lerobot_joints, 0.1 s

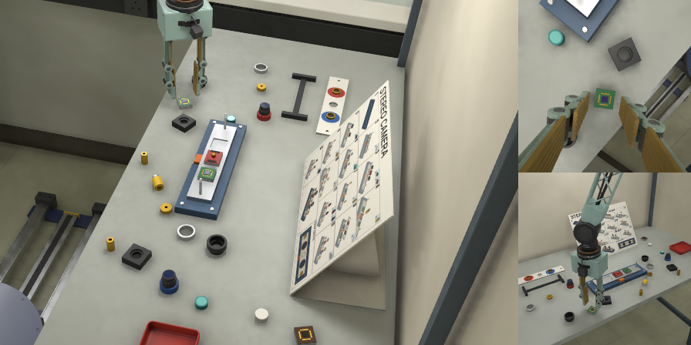R joints -49 46 111 0 23 109, 506 540 861, 0 0 -100, -86 -50 0, 52. Torso joints 165. Base. Camera 889 -829 1851, -9 74 -67, 98 19 8
{"j1.pos": -48.7, "j2.pos": 45.7, "j3.pos": 111.5, "j4.pos": -0.3, "j5.pos": 23.0, "j6.pos": 108.8, "grip.pos": 30, "t1.pos": 165.0, "forward.pos": 0.0, "left.pos": 0.0, "turn_left.pos": 0.0}

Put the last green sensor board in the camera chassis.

{"j1.pos": -48.7, "j2.pos": 46.6, "j3.pos": 111.5, "j4.pos": -0.3, "j5.pos": 22.0, "j6.pos": 109.0, "grip.pos": 30, "t1.pos": 164.9, "forward.pos": 0.0, "left.pos": 0.0, "turn_left.pos": 0.0}
